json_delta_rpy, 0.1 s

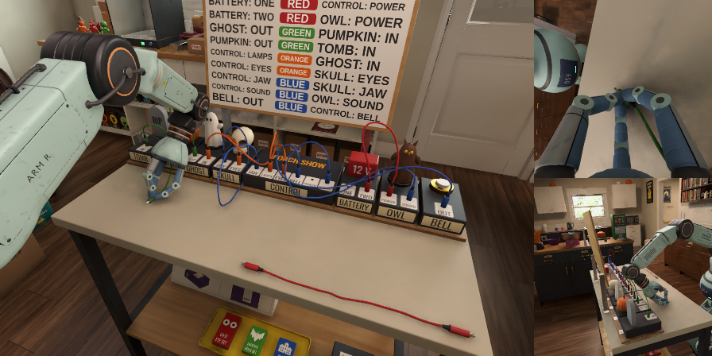R 439 131 15, -67 12 -73, 71 -16 -68, 2, tips 0 -6 143, 10 0 144, -10 1 144. Base. Camera -40 -362 491, 77 30 -56, 36 -93 0

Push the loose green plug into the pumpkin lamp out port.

{"arm": {"position": {"x": -0.1, "y": 0.3, "z": 5.1}, "rotation": {"roll": 0.2, "pitch": -0.2, "yaw": 0.0}}}
